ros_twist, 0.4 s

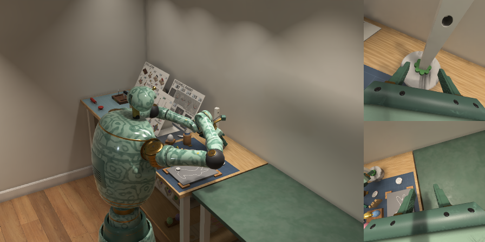R 486 -254 312, 61 -1 -79, -2 -100 -1, 46. L 736 168 94, 78 13 -61, 19 -98 4, 72. Base. Camera -736 -1799 1368, 48 77 -43, 85 -53 0

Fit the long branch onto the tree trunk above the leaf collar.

right_twist: {linear: {x: 0.000, y: 0.000, z: 0.000}, angular: {x: 0.00, y: 0.00, z: 0.00}}
right_gripper: {position: 0.046}
left_twist: {linear: {x: -0.024, y: -0.004, z: 0.029}, angular: {x: 0.00, y: 0.00, z: 0.00}}
left_gripper: {position: 0.072}
cmd_vel: {linear: {x: 0.000, y: 0.000}, angular: {z: 0.000}}
